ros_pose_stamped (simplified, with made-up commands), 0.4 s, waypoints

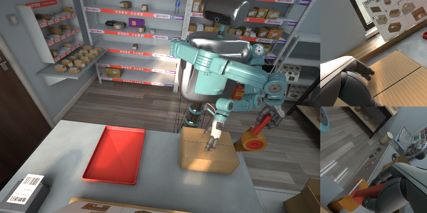R 484 145 312, 3 -23 -97, 16 96 -23, 17, tips 18 32 124, 22 64 125, 4 64 125. L 472 -72 140, 1 -27 -96, -100 9 -4, 84, tips 16 2 125, 21 -101 126, 5 -95 125. Base. Camera 955 -363 797, -75 4 -66, -1 100 6
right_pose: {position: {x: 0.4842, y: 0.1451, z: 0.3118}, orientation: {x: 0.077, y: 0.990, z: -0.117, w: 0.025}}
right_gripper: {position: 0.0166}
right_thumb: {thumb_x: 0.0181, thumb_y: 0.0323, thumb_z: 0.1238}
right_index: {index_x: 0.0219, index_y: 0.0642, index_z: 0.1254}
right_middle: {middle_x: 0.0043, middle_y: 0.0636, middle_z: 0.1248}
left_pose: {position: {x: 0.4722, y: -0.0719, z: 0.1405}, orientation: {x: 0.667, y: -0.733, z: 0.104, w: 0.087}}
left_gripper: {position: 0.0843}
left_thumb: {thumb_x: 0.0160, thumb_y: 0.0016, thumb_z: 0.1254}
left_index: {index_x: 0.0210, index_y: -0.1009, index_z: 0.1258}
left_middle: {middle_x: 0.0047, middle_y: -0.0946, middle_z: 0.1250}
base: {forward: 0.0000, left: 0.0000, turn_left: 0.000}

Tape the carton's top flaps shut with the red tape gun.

right_pose: {position: {x: 0.4843, y: 0.1420, z: 0.3132}, orientation: {x: 0.076, y: 0.988, z: -0.133, w: 0.027}}
right_gripper: {position: 0.0012}
right_thumb: {thumb_x: 0.0179, thumb_y: 0.0579, thumb_z: 0.1140}
right_index: {index_x: 0.0199, index_y: 0.0426, index_z: 0.1182}
right_middle: {middle_x: 0.0042, middle_y: 0.0531, middle_z: 0.1216}
left_pose: {position: {x: 0.4711, y: -0.0708, z: 0.1306}, orientation: {x: 0.669, y: -0.732, z: 0.101, w: 0.085}}
left_gripper: {position: 0.0892}
left_thumb: {thumb_x: 0.0149, thumb_y: 0.0043, thumb_z: 0.1248}
left_index: {index_x: 0.0209, index_y: -0.1009, index_z: 0.1259}
left_middle: {middle_x: 0.0045, middle_y: -0.0980, middle_z: 0.1249}
base: {forward: 0.0000, left: -0.0003, turn_left: 0.000}
